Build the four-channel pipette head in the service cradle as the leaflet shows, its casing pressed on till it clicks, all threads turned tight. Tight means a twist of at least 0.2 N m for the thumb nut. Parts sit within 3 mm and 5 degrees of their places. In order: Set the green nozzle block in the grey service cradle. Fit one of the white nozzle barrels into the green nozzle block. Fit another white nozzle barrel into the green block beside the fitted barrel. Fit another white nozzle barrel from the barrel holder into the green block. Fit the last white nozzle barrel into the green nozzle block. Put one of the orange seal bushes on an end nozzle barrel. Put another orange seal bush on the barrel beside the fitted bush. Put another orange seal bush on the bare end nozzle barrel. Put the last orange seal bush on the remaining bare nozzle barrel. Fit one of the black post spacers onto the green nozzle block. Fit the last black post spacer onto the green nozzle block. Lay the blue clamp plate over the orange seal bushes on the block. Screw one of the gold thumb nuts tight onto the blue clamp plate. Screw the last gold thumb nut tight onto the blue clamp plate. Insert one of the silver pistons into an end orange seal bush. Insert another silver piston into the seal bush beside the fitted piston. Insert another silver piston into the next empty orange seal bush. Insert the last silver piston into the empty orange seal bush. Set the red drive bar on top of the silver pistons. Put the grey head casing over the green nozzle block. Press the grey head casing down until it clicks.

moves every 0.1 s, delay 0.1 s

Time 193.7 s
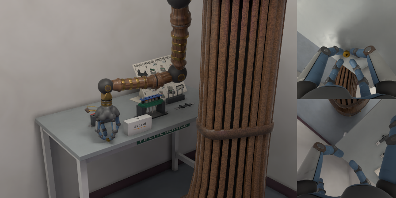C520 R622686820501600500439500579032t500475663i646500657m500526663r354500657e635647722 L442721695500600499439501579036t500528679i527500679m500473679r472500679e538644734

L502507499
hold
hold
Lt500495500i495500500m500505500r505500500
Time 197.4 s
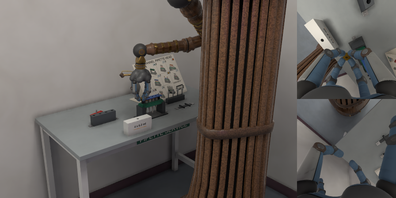C520 R623686820501600500439500579032t500475663i646500657m500526663r354500657e634647721 L489685757500600500419500559019t500520679i519500679m500482679r480500679e592597776

L530486540500495499500e529464505
L531487540500495499500e527463503
L530488540500494500500e525464500
L529488539500495500500e523467499
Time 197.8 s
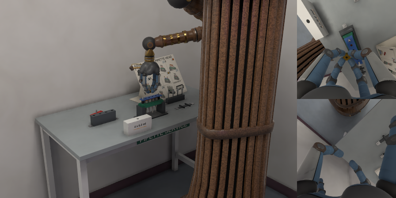C520 R623686820501600500439500579032t500475663i646500657m500526663r354500657e634647721 L503680775500600499415501552019t500520679i519500679m500482679r480500679e605581777

L525495533500496500500
L519508525501497500500
L512518516501498500500
L506522507
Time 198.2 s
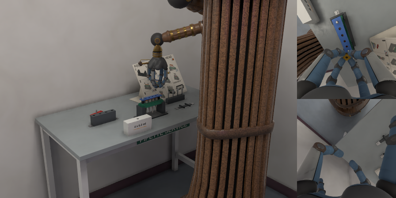C520 R623686820500600500439500579032t500475663i646500657m500526663r354500657e634647721 L513680789500600499412500547019t500520679i519500679m500482679r480500679e610575775

L501518501
hold
hold
L500499498500499500500
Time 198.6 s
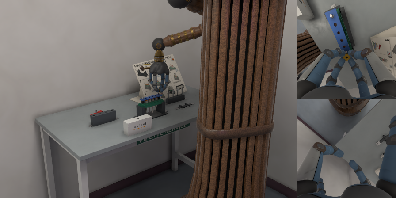C520 R623686820501600500439500579032t500475663i646500657m500526663r354500657e634647721 L514686790500600500412500547019t500520679i519500679m500482679r480500679e609577775

L500500499
hold
Li485500491m500515491
hold
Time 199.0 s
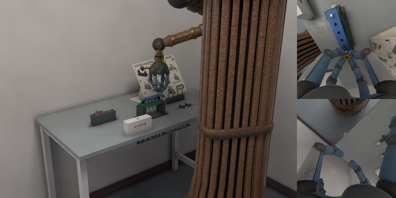C520 R623686820500600500439500579032t500475663i646500657m500526663r354500657e634647721 L514686790500600499411500546019t500520679i519500679m500482679r480500679e609577775

hold
hold
hold
L498500498
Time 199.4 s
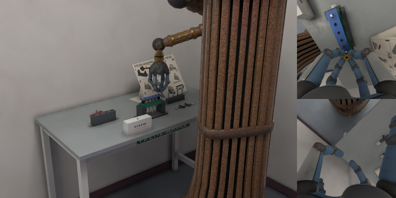C520 R623686820501600500439500579032t500475663i646500657m500526663r354500657e634647721 L514686790500600499411500546019t500520679i519501678m500482678r480501679e609577775

hold
hold
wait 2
L499501498
L499504497
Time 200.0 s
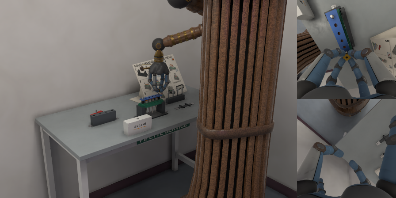C520 R623686820501600500439500579032t500475663i646500657m500526663r354500657e634647721 L514687790500600499411500546019t500520679i519501678m500482678r480501679e609577775

L499505498
L500505499m501514492r514500492
L500505499
L500505498
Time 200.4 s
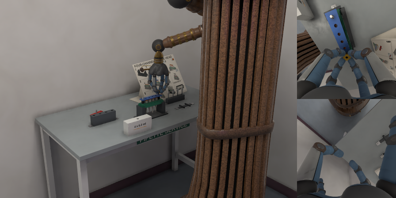C520 R623686820501600500439500579032t500475663i646500657m500526663r354500657e634647721 L514689789500600499411500546019t500520679i519501679m500482678r480500679e608578775

L499505498e498506498
L499505499
hold
L499499499
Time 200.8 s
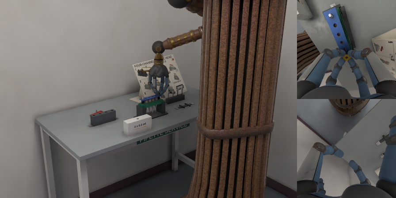C520 R623686820500600500439500579032t500475663i646500657m500526663r354500657e634647721 L514691789500600499411500546019t500520678i519500678m501481678r481500678e608580774

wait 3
L499500498
hold
L499500498500501500500
L499500498500511500500
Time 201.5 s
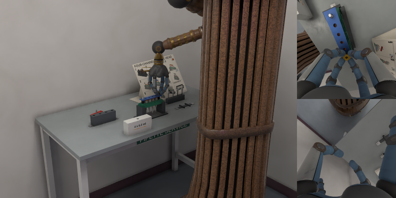C520 R623686820500600500439500579032t500475663i646500657m500526663r354500657e634647721 L514691789500600499411500546019t500520678i519500678m501481678r480500678e608580774

L499500498500523500500
L499500498500537500500e504529476
L499500499500549499500t500490495i486501493m500515492r514500493
L500500499500554499500e500543462
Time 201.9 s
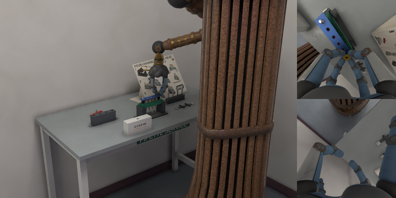C520 R623686820500600500439500579032t500475663i646500657m500526663r354500657e634647721 L514691789500600499438501578019t500520678i518500678m500481678r480500678e610591765

L500500498501555499500
L500500498501556499500e493544459
L499500499501556499500
L499500499500556499500e484542459
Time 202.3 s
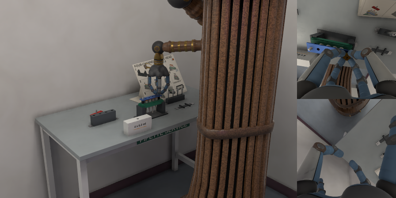C520 R623686820501600500439500579032t500475663i646500657m500526663r354500657e635648721 L514691789500600499516501599019t500520679i519500679m500482678r480500678e608609747

L499501499500555499500
L499501499501555499500e475539458
L500500498501556499500
L500500498500556499500e467535460
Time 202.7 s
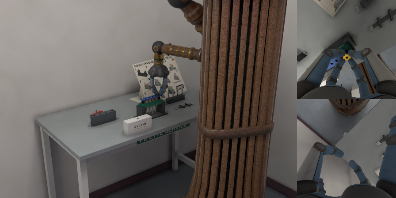C520 R623686820500600500439500579032t500475663i646500657m500526663r354500657e635647721 L513691789500600500583501555019t500520679i519501679m500482678r480501679e598626729

L499501498500555499500
L499501498500555499500e461530465
L500500498500556499500
L499500498500556499500e459522472
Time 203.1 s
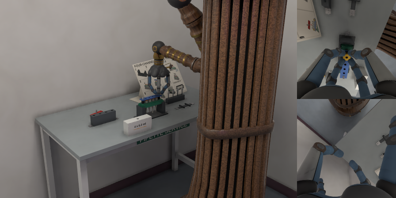C520 R623686820501600500439500579032t500475663i646500657m500526663r354500657e635647722 L514691789499600500597501476019t500520679i519501679m500482678r481500678e583638713

L499501498500555499500
L499500498500552499500e474511486
L499500498499550499500e487505496
L499501498499549500500e496501501
